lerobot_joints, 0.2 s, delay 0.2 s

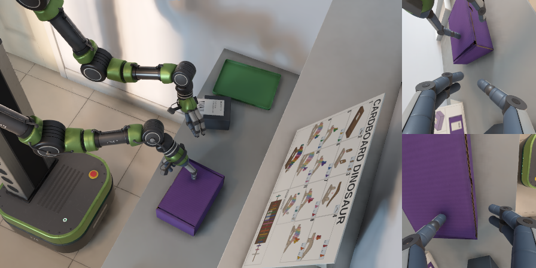R joints -28 29 68 -27 -56 -137, 680 53 868, 15 7 -99, -98 11 -14, 78, tips 0 -51 145, 12 43 146, -12 44 146. L joints 10 18 87 15 -99 -43, 674 210 905, 62 -54 -57, -50 28 -82, 27, tips 0 24 145, 12 -18 145, -12 -23 146. Torso joints 638. Base. Camera 1024 -696 2471, -18 49 -85, 91 40 4
{"right_j1.pos": -28.3, "right_j2.pos": 29.3, "right_j3.pos": 68.3, "right_j4.pos": -26.6, "right_j5.pos": -56.0, "right_j6.pos": -137.3, "right_grip.pos": 61, "right_thumb_x.pos": 0.0, "right_thumb_y.pos": -51.3, "right_thumb_z.pos": 145.4, "right_index_x.pos": 11.5, "right_index_y.pos": 43.2, "right_index_z.pos": 146.2, "right_middle_x.pos": -11.5, "right_middle_y.pos": 43.5, "right_middle_z.pos": 146.1, "left_j1.pos": 10.3, "left_j2.pos": 18.5, "left_j3.pos": 87.1, "left_j4.pos": 15.0, "left_j5.pos": -98.6, "left_j6.pos": -43.2, "left_grip.pos": 21, "left_thumb_x.pos": 0.0, "left_thumb_y.pos": 23.7, "left_thumb_z.pos": 145.5, "left_index_x.pos": 11.5, "left_index_y.pos": -17.7, "left_index_z.pos": 145.3, "left_middle_x.pos": -11.5, "left_middle_y.pos": -22.6, "left_middle_z.pos": 146.4, "t1.pos": 637.8, "forward.pos": 0.0, "left.pos": 0.0, "turn_left.pos": 0.0}

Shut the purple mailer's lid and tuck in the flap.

{"right_j1.pos": -26.9, "right_j2.pos": 28.0, "right_j3.pos": 74.3, "right_j4.pos": -23.7, "right_j5.pos": -59.9, "right_j6.pos": -140.8, "right_grip.pos": 50, "right_thumb_x.pos": 0.0, "right_thumb_y.pos": -41.7, "right_thumb_z.pos": 145.3, "right_index_x.pos": 11.5, "right_index_y.pos": 34.7, "right_index_z.pos": 146.2, "right_middle_x.pos": -11.5, "right_middle_y.pos": 35.0, "right_middle_z.pos": 146.1, "left_j1.pos": 11.8, "left_j2.pos": -1.0, "left_j3.pos": 112.2, "left_j4.pos": 7.1, "left_j5.pos": -91.6, "left_j6.pos": -15.3, "left_grip.pos": 24, "left_thumb_x.pos": 0.0, "left_thumb_y.pos": 23.6, "left_thumb_z.pos": 145.4, "left_index_x.pos": 11.5, "left_index_y.pos": -22.8, "left_index_z.pos": 146.5, "left_middle_x.pos": -11.5, "left_middle_y.pos": -23.3, "left_middle_z.pos": 146.3, "t1.pos": 637.9, "forward.pos": 0.1, "left.pos": 0.1, "turn_left.pos": 0.0}
